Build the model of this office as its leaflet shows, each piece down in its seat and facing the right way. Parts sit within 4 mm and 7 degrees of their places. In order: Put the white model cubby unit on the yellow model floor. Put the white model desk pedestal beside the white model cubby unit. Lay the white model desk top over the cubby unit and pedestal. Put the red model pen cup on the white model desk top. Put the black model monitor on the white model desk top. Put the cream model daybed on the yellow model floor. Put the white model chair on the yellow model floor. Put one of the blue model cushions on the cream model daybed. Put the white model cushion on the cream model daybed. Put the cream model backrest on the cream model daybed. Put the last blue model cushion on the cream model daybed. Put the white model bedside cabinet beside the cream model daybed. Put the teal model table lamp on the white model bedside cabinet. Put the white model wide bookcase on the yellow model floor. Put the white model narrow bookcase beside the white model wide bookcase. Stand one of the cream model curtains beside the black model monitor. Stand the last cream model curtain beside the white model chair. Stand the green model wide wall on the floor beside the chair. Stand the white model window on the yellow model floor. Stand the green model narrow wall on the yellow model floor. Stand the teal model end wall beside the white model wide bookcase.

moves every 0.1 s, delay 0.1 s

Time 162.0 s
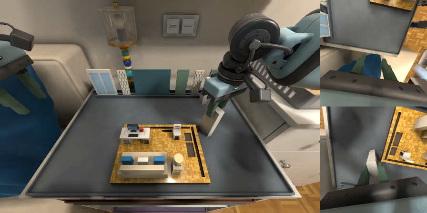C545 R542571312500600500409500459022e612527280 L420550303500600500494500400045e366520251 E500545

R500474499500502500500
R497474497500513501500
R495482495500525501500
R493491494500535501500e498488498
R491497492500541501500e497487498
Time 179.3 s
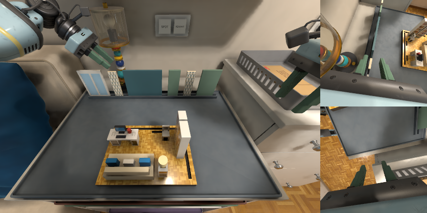C545 R580551303500600500500500600045e633517251 L452551360564576504500505400034e396527285 E500545

hold
hold
hold
hold
hold
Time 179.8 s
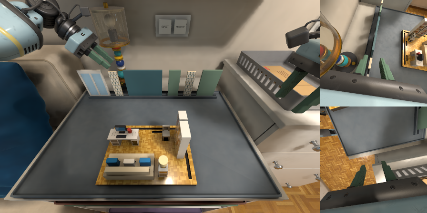C545 R580550303500600500500500600045e633517251 L452551360565576504500505400034e397527285 E500545

hold
L500506500
L500511500
L499513500
L499510500
L500505500
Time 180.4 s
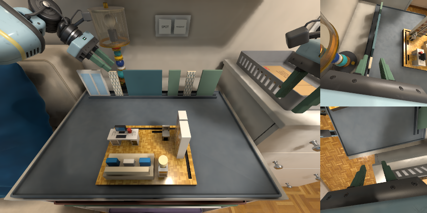C545 R580550303500600500500500600045e633517251 L451555360565576504500505400034e396529285 E500545

hold
L500500500
hold
hold
L500509500
L501518500
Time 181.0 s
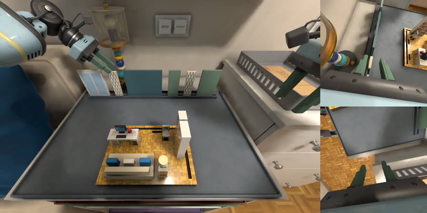C545 R580550303500600500500500600045e633517251 L451557360565576504500505400034e395530284 E500545

L501521499
L501517499
L500510500
hold
hold
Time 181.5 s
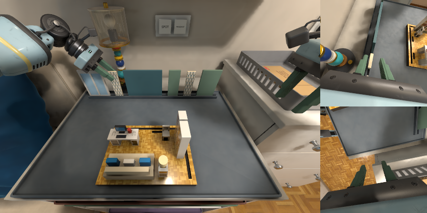C545 R580550303500600500500500600045e633517251 L452565360565576504500505400034e394533284 E500545

L500500500500501500473
hold
hold
hold
hold
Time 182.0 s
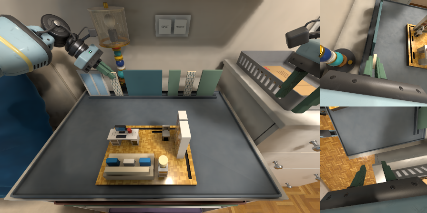C545 R580550303500600500500500600045e633517251 L452565360565576503499505400008e394533284 E500545

hold
L500500500500500500497
hold
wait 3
L500489500
L500478498
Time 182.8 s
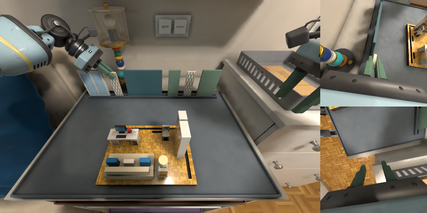C545 R580550303500600500500500600045e633517251 L452564360565576503499505400007e394532284 E500545

L503476493499500501500e500491499
L507481485497500501500
L514491472495499501500
L520498460494499502500
L523501452493500502500
